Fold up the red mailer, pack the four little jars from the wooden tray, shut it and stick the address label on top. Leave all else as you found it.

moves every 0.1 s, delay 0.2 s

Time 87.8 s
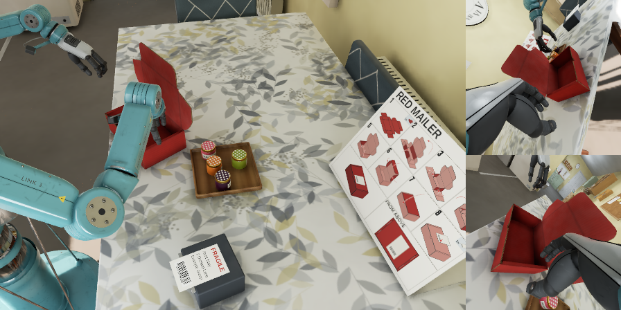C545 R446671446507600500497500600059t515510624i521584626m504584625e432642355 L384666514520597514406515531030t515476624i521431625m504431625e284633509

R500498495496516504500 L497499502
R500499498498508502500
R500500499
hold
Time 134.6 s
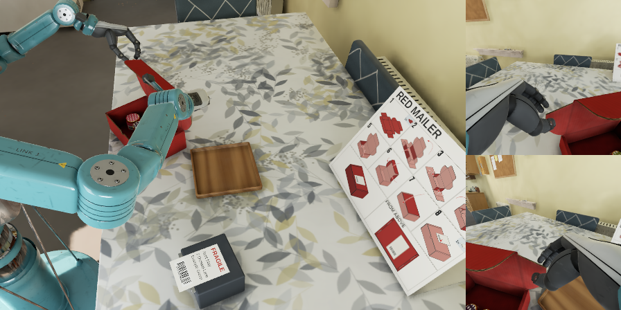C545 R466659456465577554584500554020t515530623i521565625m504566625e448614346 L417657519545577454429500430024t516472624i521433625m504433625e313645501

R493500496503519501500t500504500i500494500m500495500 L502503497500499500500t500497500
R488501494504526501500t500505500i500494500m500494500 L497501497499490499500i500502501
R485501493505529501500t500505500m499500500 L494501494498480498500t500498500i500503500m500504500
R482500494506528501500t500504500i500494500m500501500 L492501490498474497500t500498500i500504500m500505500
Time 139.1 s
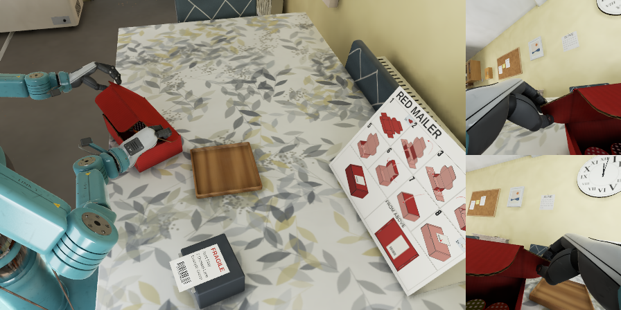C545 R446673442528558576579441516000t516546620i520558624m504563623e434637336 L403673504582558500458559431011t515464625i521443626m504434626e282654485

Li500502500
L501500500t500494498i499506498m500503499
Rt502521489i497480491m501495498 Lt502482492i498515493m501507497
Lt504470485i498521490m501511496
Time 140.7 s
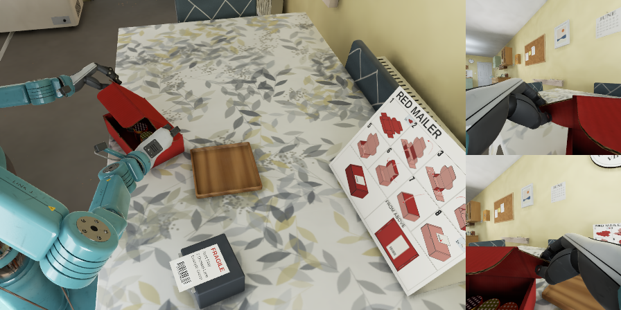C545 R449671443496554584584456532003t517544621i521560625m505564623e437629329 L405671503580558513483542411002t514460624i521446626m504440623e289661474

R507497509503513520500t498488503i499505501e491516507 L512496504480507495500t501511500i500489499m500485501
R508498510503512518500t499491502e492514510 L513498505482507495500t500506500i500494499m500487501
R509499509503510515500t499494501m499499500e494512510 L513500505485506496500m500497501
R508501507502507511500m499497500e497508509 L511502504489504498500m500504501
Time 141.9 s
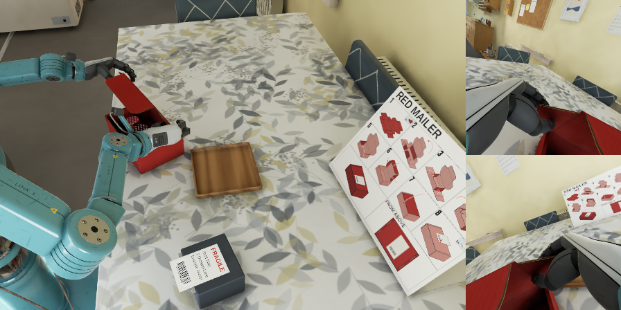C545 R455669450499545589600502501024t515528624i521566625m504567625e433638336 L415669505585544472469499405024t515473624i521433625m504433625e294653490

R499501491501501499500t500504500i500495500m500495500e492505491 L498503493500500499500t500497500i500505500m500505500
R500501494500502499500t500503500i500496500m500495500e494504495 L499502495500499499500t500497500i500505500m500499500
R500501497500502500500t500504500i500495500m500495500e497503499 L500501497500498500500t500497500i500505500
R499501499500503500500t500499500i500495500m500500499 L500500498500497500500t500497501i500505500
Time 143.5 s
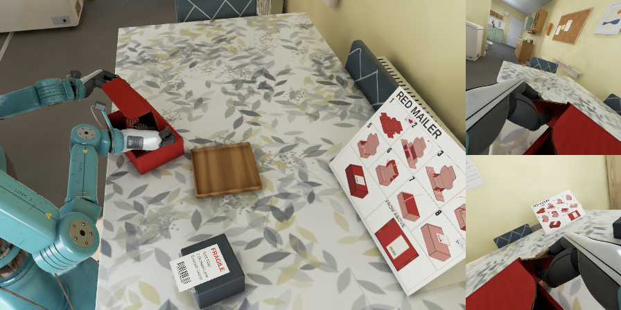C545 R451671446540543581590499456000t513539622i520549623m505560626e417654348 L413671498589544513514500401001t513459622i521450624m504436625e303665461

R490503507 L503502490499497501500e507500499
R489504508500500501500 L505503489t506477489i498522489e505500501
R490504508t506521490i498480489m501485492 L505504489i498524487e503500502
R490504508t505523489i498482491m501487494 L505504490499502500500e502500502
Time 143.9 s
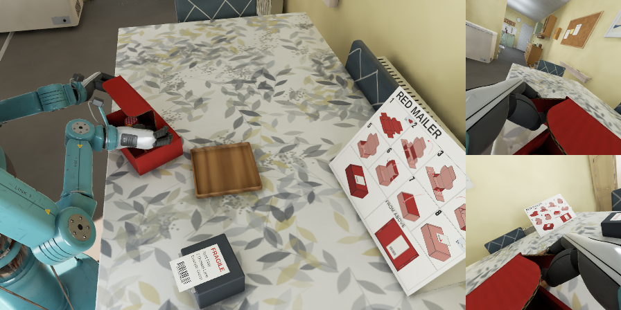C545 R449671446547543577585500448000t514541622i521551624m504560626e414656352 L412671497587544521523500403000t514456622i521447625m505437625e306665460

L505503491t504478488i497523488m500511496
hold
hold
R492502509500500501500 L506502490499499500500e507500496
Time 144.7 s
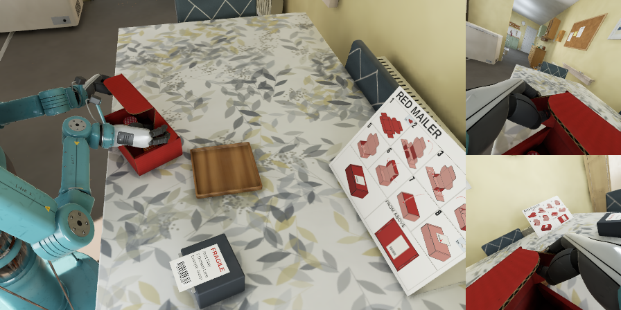C545 R447671448551543574583499444000t516545621i523554625m505560626e412657356 L413671495586544526529501404000t515454621i523444626m505438625e308665460

R497500505500497501500 L503500496500503500500
R506500498500486501500 L500500505499514500500
R513500493500474500500t502518491i499482492m500496498 L498500513499526501500t502482491i497520491m500503498
R515499492500469500500t501507498i500495499m501499500 L498498515500531500500t501494497i499506498m500501499
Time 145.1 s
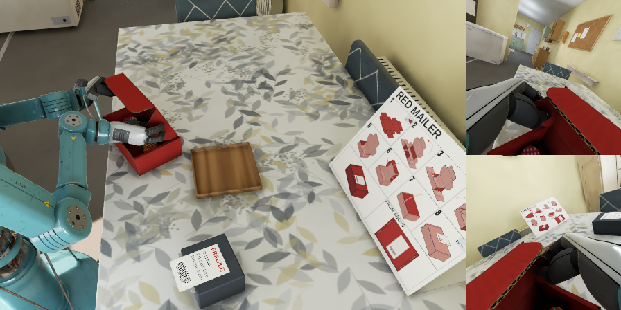C545 R445671449553543573581500441000t516543622i521555626m504555624e410658359 L413671493585544529532500405000t516455621i522444626m505441624e310665459

R514499494499470500500t502501500i501503501m501500500e535468453 L499497514500530500500t501500500i499498501m500501500
R510499494499476501500t502500500i501504501m501501500 L498497511500524500500t500501500i498497501m500499500
R505498492500482501500t502500499i501505500m500502499 L495496508500518500500i500496500m500499500
R503494489499486500500t501500499i501504500m500502500 L490493506500513501500t501500499i500496500m500498500
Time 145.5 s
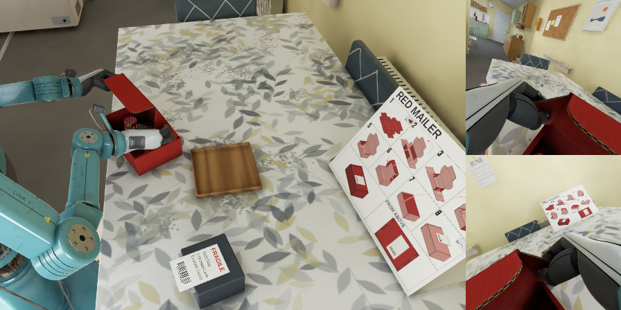C545 R450670447522543587597499476000t514540623i520553625m504557625e422649340 L412671497590544495494500400001t516457622i523445626m505439624e296660479

R502490485498489500500t501496500i501508500m500505500 L486490506500510502500t500505500i500492500m500495500
R501488483498492500500t500489500i501510500m499511500 L485488506500508502500t500513501i499490499m500490500
R500488484498494500500t500488501m499508500 L485489505500505502500t499514502m500491501
R500493490t499491501m500504501 L490493503501503501500i499496499m499496501
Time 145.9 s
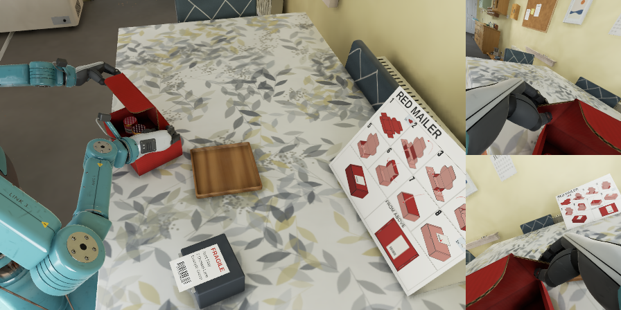C545 R450668443503545589600499497007t516538623i521559625m505560624e429640329 L409668499586545476473500404006t516460622i522440627m505436624e289651492

R500498497t499496501m500500501 Lm499501501
Lm500504500
R500500500 Lm500504500
R500500500t500502500i500498500m500497500 L501500499500499500500t500498500i500503500
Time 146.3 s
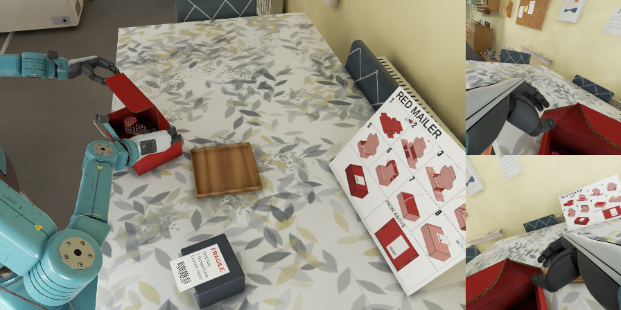C545 R450665438498547588600499502026t515526624i521567625m504568625e430635324 L404665500584547471468500405027t515473624i521432625m504429625e284646497

R498500503500503501500t500503500m500499500 L503499497500497500500t500496500i500504500m500505500
R496499505500505501500t501513497i499492498m500496498 L504499495500495501500t501493499i500505499m500502499
R496499504t500503500i500497500m500498500 L503499496500496501500t500500501i500502500m500502500
Rt501508498i500494499m500496499 L501500499500498500500t500497499i500503499m500502499
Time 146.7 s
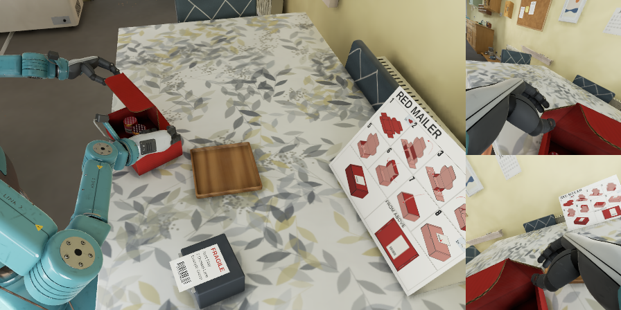C545 R450665439500547588600500500023t515527624i521566625m504566625e430635325 L405665500584547473469500405023t515472624i521434625m504433625e285647496

R500500501500501500500t499495502i500502501m500500501 L500500500t501488497i499508498m500505499
Rt500501500i500499500m500499500 Lt500497500i500503500m500504500
R500500500t501510497i499493498m500496499 Lt500499501i500501501m500504501
Rt500502501i500497501m500496501 Lt499502502i500500502m500503501
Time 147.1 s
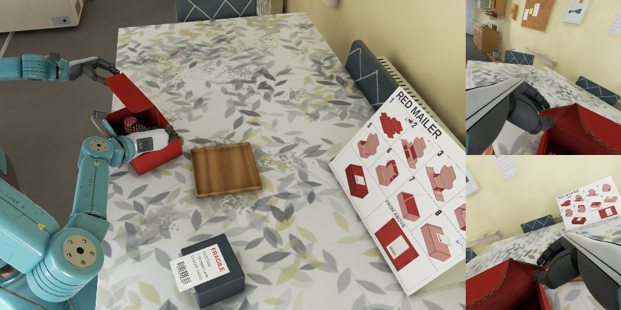C545 R449664440502547588600500497012t516534623i521561625m504563625e429637327 L406664499585547476473500404014t515467623i521439624m504437625e286649494

Ri500498501m500496501 Lt500499501i500503501m500504500
Rt499493502i501499501m500499501 Lt500496500i500505500m500505500
Ri500495500m500502500 Lt500495500i500506500m500505500
Ri500495500 Lt500495500i500506500m500501500
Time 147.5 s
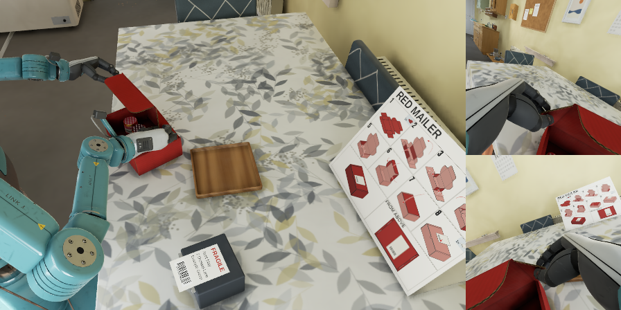C545 R449664440503547588600500497008t516536624i521558625m504560626e429637327 L406664499585547476473500404009t515465624i521441626m504441626e286649494

Ri500495500 Lt501494498i500505498m500503498
Rt500505499i500497499m500497499 Lt502482492i499511494m500507496
Rt502518494i499490495m500493497 Lt504471485i498517490m501512494
Rt503529488i498484491m501489495 Lt504470484i498518490m501512494
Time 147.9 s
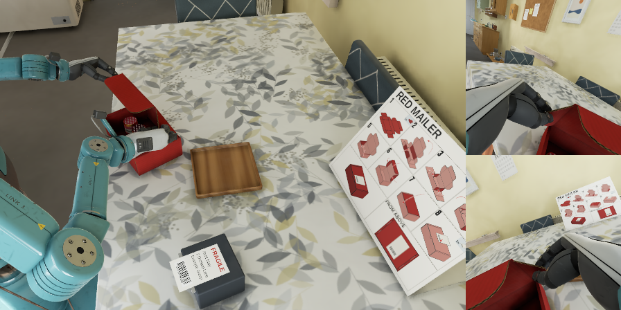C545 R449664440503547588600500497011t515532624i521554626m504561626e429637327 L406664499585547476473500404002t515462625i521447626m504442626e286649494

Rt504529487i499483491m501490496 Li498517491m501513494
R499500500499501500500t504526488i497483491 L500500499500499500500t504471485i496516492
R494501502499506500500e498507510 L500501494500493501500
R488503504498512500500t505526487i498482491m500491496e493517520 L499503488500487502500
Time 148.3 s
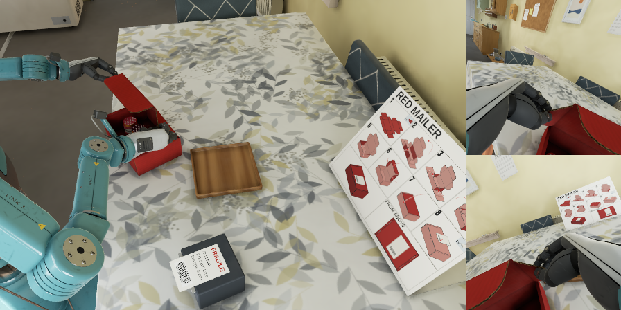C545 R449664440503547588600500497000t515539622i525549623m505556623e429637327 L406665499585547476473500404000t515460623i523449624m505443625e286649494

R485503506497515501500 L501502485500485503500
R484503508496514501500i498481490 L503502483500486504500e522519474
R485502510495512501500 L505501483500488505500
R486501512495510502500m500494497 L507500483499490505500i499519491m500510495
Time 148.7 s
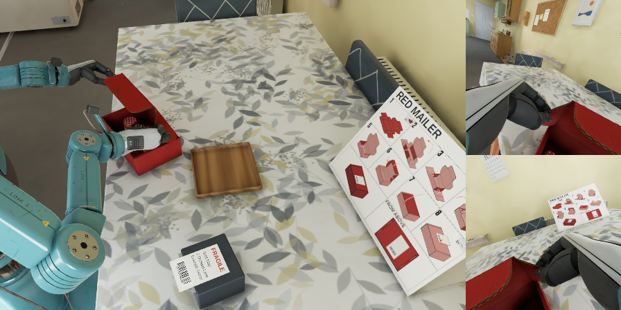C545 R446665441516549586598500482000t514540622i520551624m505555624e427643333 L406665496586550490488500401000t514459623i520448624m505445625e290656485

R487500513496506502500i498480489m500496498 L509500484499494504500
R488501514497503501500i498481490m500498499 L509500484500498503500
R489500514497500501500 L510500485500500503500i499520490m500507496
R490500515497498502500 L511499486
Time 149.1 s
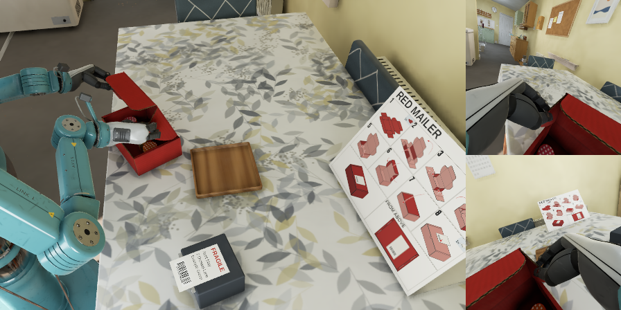C545 R442665444528554579594500467000t517539623i521553625m505552622e422650345 L407665491584555504504500400000t516460624i521447625m505447624e300661476

L510500488498503502500
Rt501528486i499477489m500496498
hold
Lt499471485i501524489m501506497
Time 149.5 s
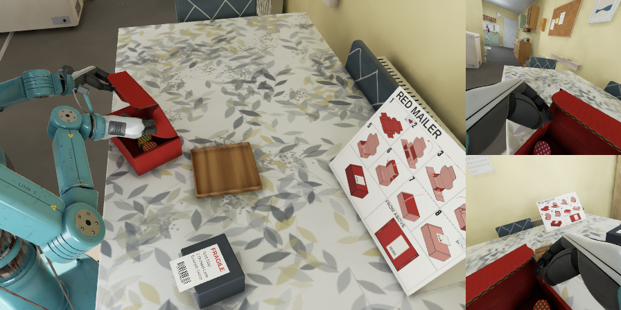C545 R440665447530557576593499464000t520539623i520557626m505552622e420652351 L410664488582557507507501400000t519460624i519443626m504447624e305662473

R495501507
R494502506 L503503493
R490509503t498526487i498475488e501499496 L499509489499505499500t497472486
R485516499501494501500 L494517486499506499500
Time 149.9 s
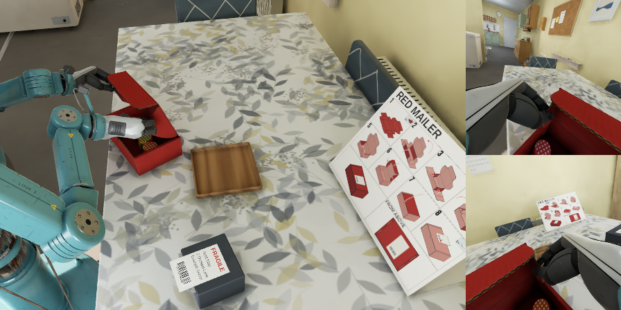C545 R440665447531558576593499463000t520540623i521557626m505552622e420652352 L410665488581558507508501400000t519460623i519443626m504447624e305662473

R482523497 L491524484498506500500e480500500
R484526496 L491526486e481500500
R488526495 L492527490e482499500
R492524495 L493525493
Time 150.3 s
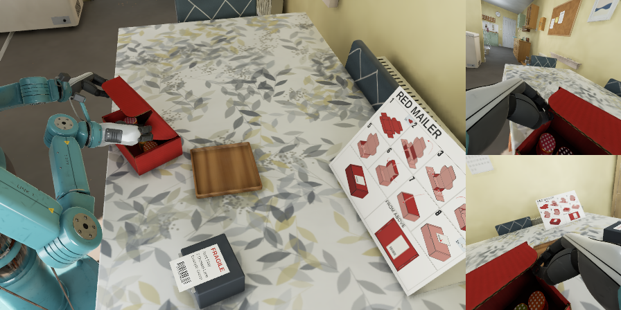C545 R436670444530557576593499464000t520539623i522558626m505551622e419653349 L406670485582557506506502400000t518460624i520442626m505447624e300663472

R496518495t500527486 L495519496
R499510497t500521491i497480492m500497499 L497512499
R500503499t500507497i499494498m500499499 L499507500
R500499500499497502500t501500500i501502501m500500499 Lt500470485i498525488m500506497
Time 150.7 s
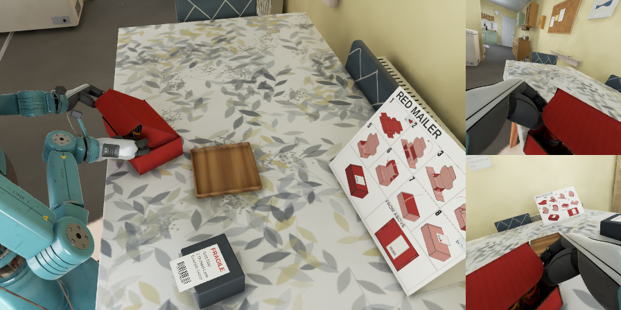C545 R433678441529557577594499465000t519539623i522557626m505552622e416654344 L402678484582557505505501400001t516460624i521443626m505447624e294662471

R497497495t501499500i503504501m500501500
R493496489t500499500i501504500m500502500 Li498523489
R488495482500499500500t500498500i501503500m500503501
R487494479t500495499i501507499m500507501e500496483 Li497524488m500504498
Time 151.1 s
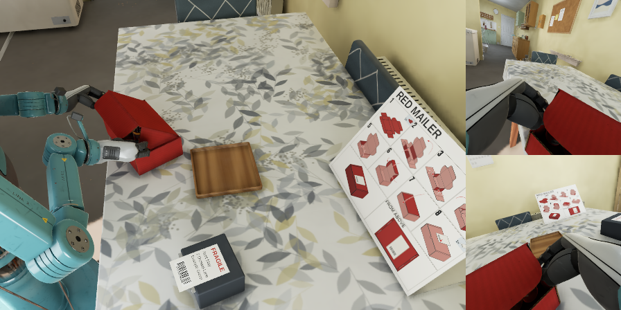C545 R433679440526558577595500468003t519537624i521558627m505552622e416654342 L401679484582557504505501400000t516461624i522444626m504447624e293662471

R494492485498497499500t498495500i500505500m500508502
R503489493495493499500t497498500i500502500m500505502
R510482497491487498500t497494501i499504500m500509502
R513475497487483498500t498489500i499509499m500513501
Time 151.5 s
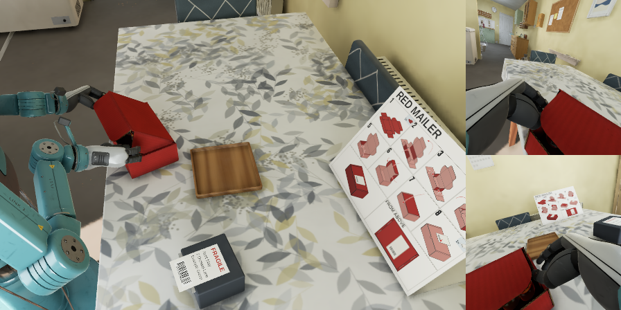C545 R428676432525559577595499470014t519532623i522564626m505558623e417652336 L402679484582557503503500400000t515461624i521445625m504448623e293662471

R513472498485481497500t499485500i499515499m499516500
R511472500484479497500t499482500i500517500m499517501
R504479507483477497500t499481500i500518500m500519500e528469502
R497486514482476496500i500513500m500515500e524475514
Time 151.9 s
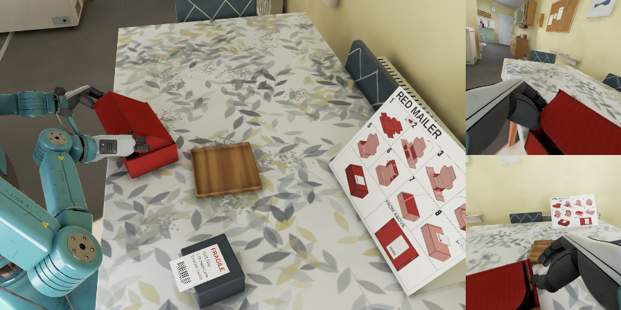C545 R432667431510571570599493493035t516522624i521572625m505572625e427642331 L402679484582557502503500400000t515461624i521445625m504448623e293662472

R490493520481475496500e520483524
R486497523481475496500e517487531 Lt501470484m500503499
R484499524482476497500e515488536
R485499523484478497500
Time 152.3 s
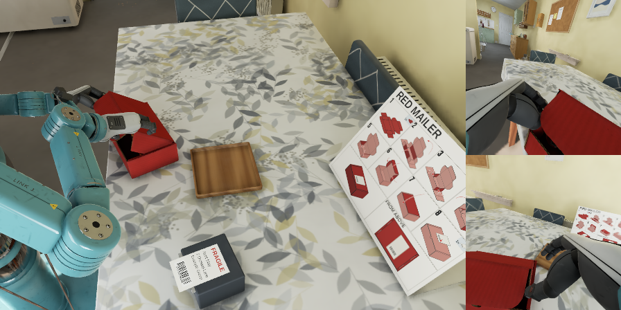C545 R431661435494587550595490529071t515504624i521590625m504590625e437631336 L402679484582557502503500400000t515461624i521445625m504448623e293662472

R487501521488484498500
R490504518493491499500
R492505516497496499500
R493505514
